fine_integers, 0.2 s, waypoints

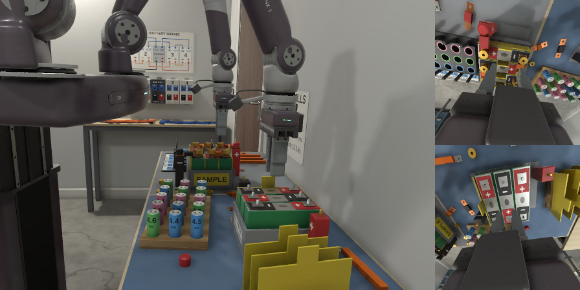R 451 -33 168, 0 1 -100, 19 -98 -1, 20. L 321 338 179, 0 0 -100, 16 -99 0, 46. Base. Camera 360 -661 349, -5 98 -21, 100 6 3
45071,-3318,16773,-31203,-3032,-25,1988,32111,33839,17892,31303,2490,-66,4566,0,0,0

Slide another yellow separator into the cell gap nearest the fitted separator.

45428,-9470,16787,-31252,-3451,-26,1988,32148,33837,17892,31327,2491,-46,4566,4,4,0
